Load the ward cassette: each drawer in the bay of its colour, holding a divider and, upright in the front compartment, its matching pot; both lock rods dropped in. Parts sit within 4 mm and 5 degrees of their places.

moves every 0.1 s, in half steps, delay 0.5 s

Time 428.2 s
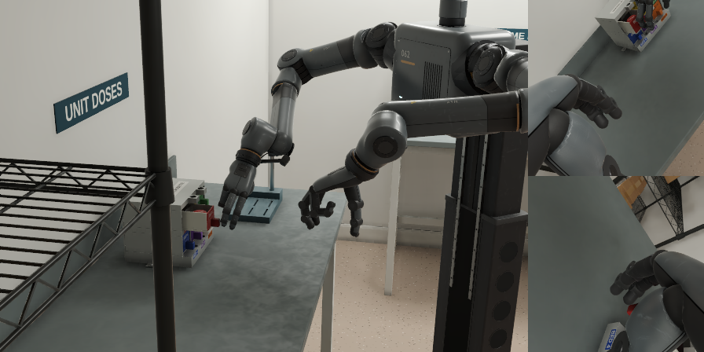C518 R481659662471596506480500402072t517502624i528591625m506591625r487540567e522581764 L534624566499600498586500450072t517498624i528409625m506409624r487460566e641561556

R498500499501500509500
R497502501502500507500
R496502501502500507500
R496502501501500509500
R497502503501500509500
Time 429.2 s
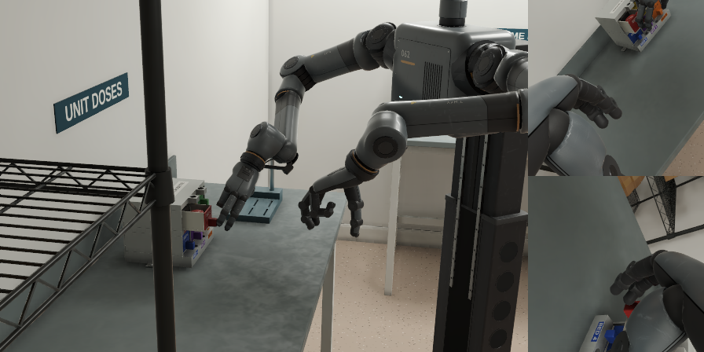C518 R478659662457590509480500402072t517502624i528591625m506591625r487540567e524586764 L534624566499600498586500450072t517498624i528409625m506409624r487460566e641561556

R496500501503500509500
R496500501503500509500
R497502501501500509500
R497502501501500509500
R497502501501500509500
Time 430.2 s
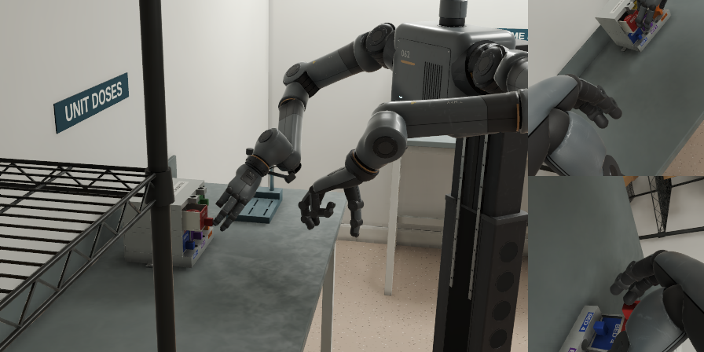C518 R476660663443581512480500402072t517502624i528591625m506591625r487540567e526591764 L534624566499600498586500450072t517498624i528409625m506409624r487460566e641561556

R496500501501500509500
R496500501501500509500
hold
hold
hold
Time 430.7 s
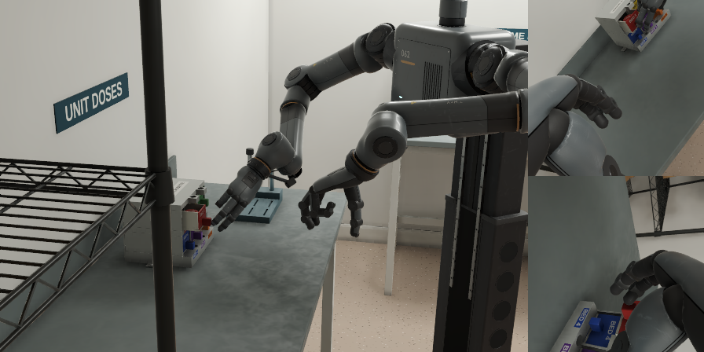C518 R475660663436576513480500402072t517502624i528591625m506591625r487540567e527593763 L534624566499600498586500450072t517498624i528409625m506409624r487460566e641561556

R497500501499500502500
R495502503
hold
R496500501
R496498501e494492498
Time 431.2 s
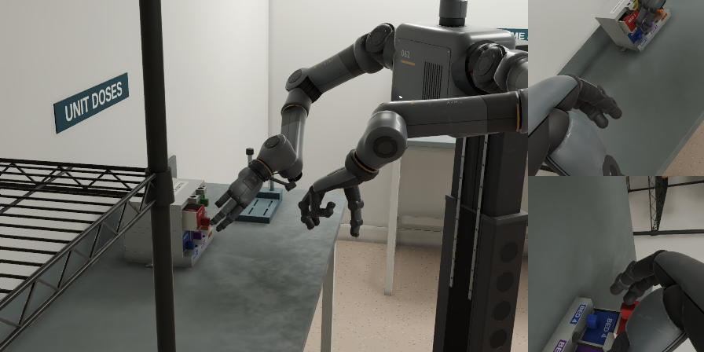C518 R474660663433573514480500402072t517502624i528591625m506591625r487540567e528595763 L534624566499600498586500450072t517498624i528409625m506409624r487460566e641561556

R496498501
R496500501
R496500501
R496500501
R495500503
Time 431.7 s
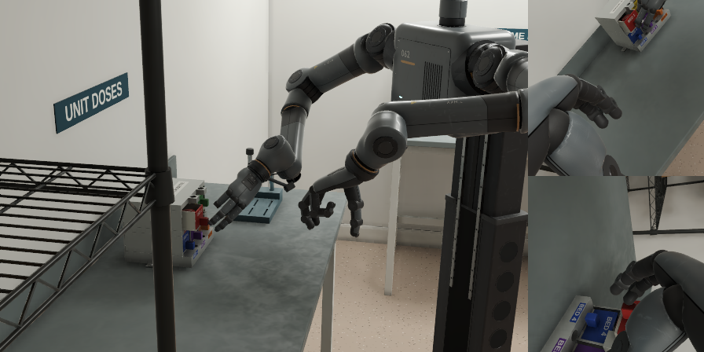C518 R473660664432572514480499402072t517502624i528591625m506591625r487540567e529595763 L534624566499600498586500450072t517498624i528409625m506409624r487460566e641561556

R496500501
R494500500
R496500501
R496500501
R496498501
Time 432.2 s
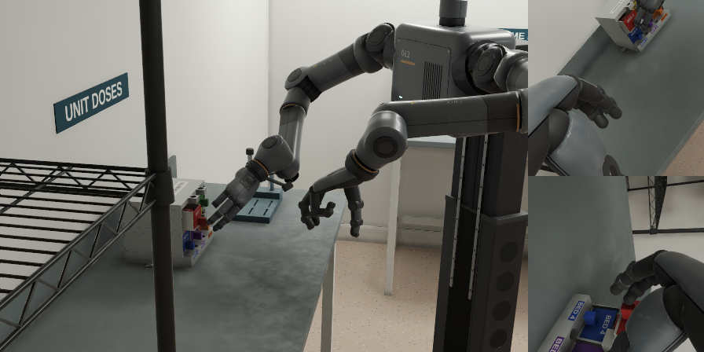C518 R472660664432572514480499402072t517502624i528591625m506591625r487540567e528594763 L534624566499600498586500450072t517498624i528409625m506409624r487460566e641561556

R496498501
R495500503
R495500503
R496500501
R496500501
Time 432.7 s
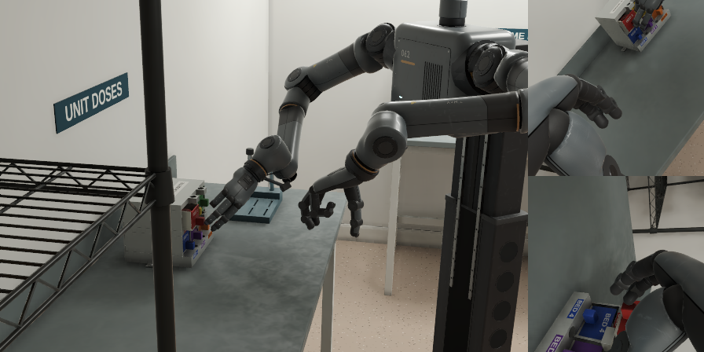C518 R470660664432572514480500402072t517502624i528591625m506591625r487540567e528594763 L534624566499600498586500450072t517498624i528409625m506409624r487460566e641561556

R496500501
R496500501
R496500501
R496500501
R496500501
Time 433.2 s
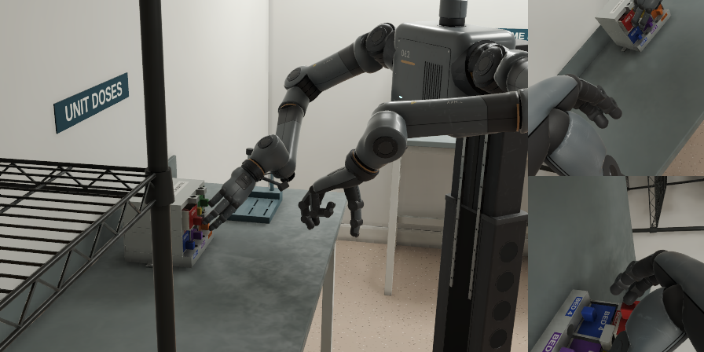C518 R469660664432572514480499402072t517502624i528591625m506591625r487540567e527594763 L534624566499600498586500450072t517498624i528409625m506409624r487460566e641561556

R496500501
R496500501
R496500501
R496500501
R495498503
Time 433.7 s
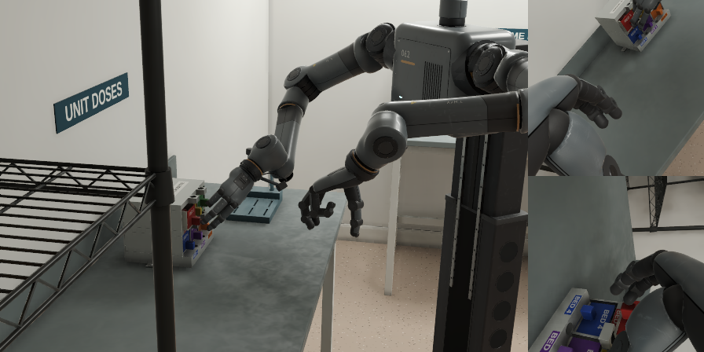C518 R468660664432572514480500402072t517502624i528591625m506591625r487540567e527594762 L534624566499600498586500450072t517498624i528409625m506409624r487460566e641561556

R495498503
R496500501
R496500501
R496500501
R495500503
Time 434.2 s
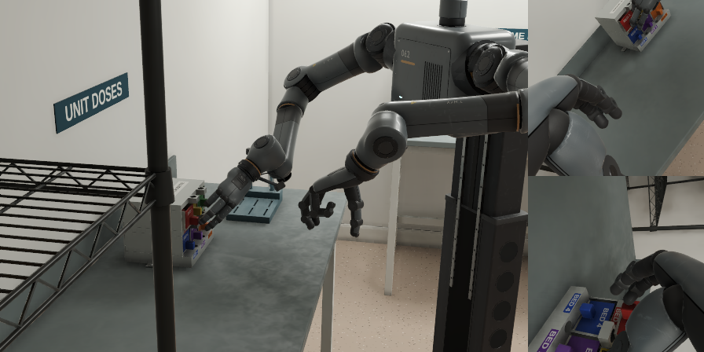C518 R467660665432572513480499402072t517502624i528591625m506591625r487540567e527594762 L534624566499600498586500450072t517498624i528409625m506409624r487460566e641561556

R496500501
R496500501
R496500501
R496500501
R496500501
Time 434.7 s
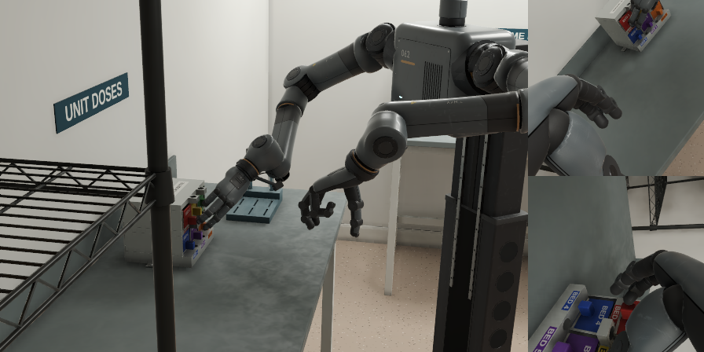C518 R465660665432572514480500402072t517502624i528591625m506591625r487540567e527593762 L534624566499600498586500450072t517498624i528409625m506409624r487460566e641561556

hold
hold
hold
R517496499499500497500t500505500i499495500m500494500
R534494498499498496500t500510500i499489500m500489500
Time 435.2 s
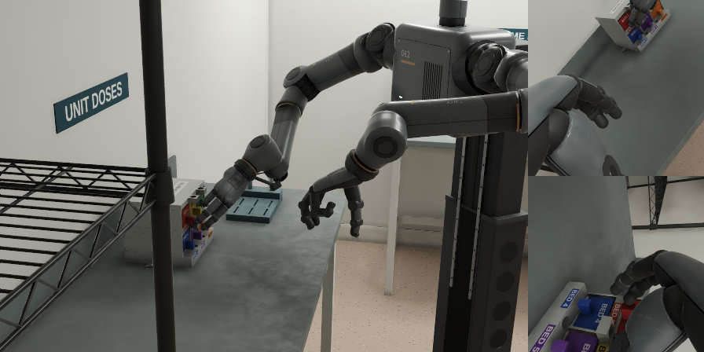C518 R464660665432572514480500402072t517502624i528591625m506591625r487540567e527593762 L534624566499600498586500450072t517498624i528409625m506409624r487460566e641561556

R545490497501498498500t500511500i499488500m500488500
R545484496501500503500t500510500i499488500m500488500
R528468496500504500500t500510500i500495500m500495500
R509452505498508493500i500495500m500495500
R501434523498512487500t500503499i500497499m500497499e488446524
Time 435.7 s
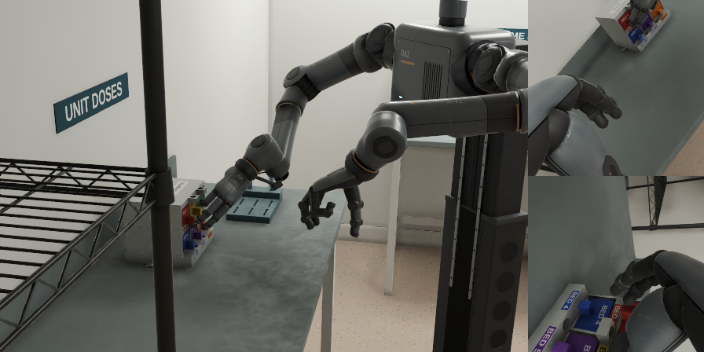C518 R465660665433573513480499402070t517503624i527590625m506590625r487540567e527593762 L534624566500600498586500450072t517498624i528409625m506409624r487460566e641561556

R504426545497516484500t500499500i500497500m500498500e496430541
R507430569495518482500t500502500m500498500
R510446589493518481500t500511499i500495500m500495499r500500498
R510462602493518481500t500502500i500499500m500499500r500501500
R505478609493518481500i500501500m500501500r500500501
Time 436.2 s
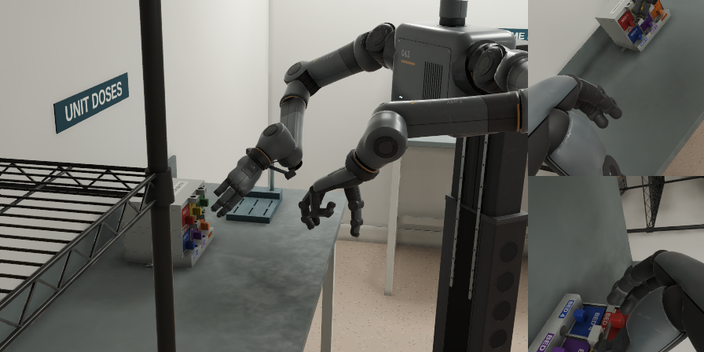C518 R474652665436575515477499403039t517519624i526574625m506575625r487540567e527591765 L534624566499600498586500450072t517498624i528409625m506409624r487460566e641561556

R501488609493518481500r500500501
R497496610491520481500
R501498609491520482500
R505498611491518482500
R514500609491518482500
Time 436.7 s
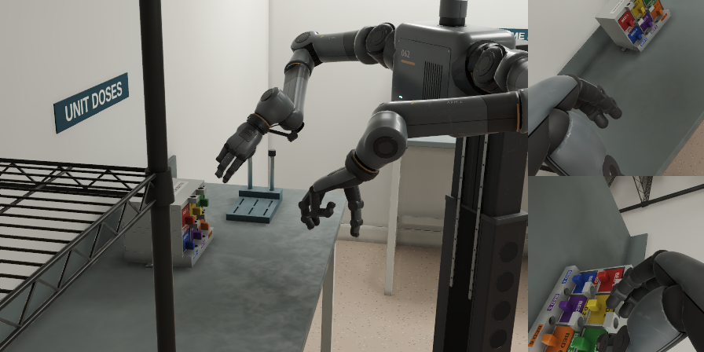C518 R476637687452586519461499408030t517524623i526570625m506571624r487541566e532570780 L534624566499600498586500450072t517498624i528409625m506409624r487460566e641561556

R518500610488518484500
R521500607488518486500
R521500607488518484500
R519500607488518484500
R515502604488516484500
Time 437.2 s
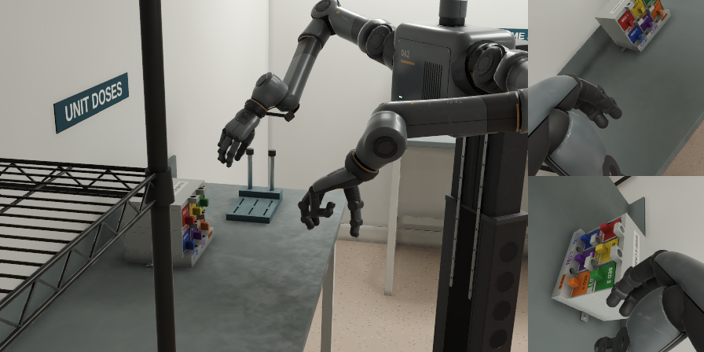C518 R478636717470594518446499416035t517521624i526572625m506572624r487540567e547547791 L534624566500600498586500450072t517498624i528409625m506409624r487460566e641561556

R515502605488516486500
R514504607486518485500
R512504596487516488500
R511506579490512491500
R506514552494510494500
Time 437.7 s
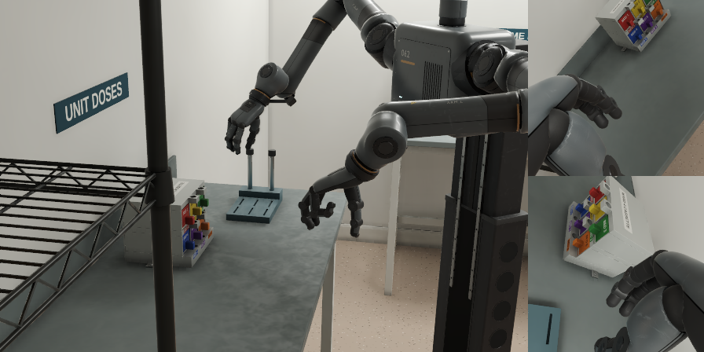C518 R484636745486598511433499426035t517521624i526572625m506572624r487540567e561531792 L534624566499600499586500450072t517498624i528409625m506409624r487460566e641561556

R502522528497506495500
R499518510
R499508504
hold
hold
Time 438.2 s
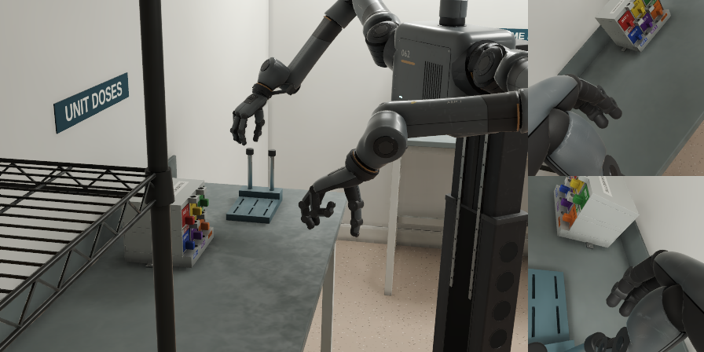C518 R487637769498600501423499436035t517521624i526572625m506572624r487540567e570531794 L534624566499600498586500450072t517498624i528409625m506409624r487460566e641561556

hold
hold
hold
hold
Re510514507
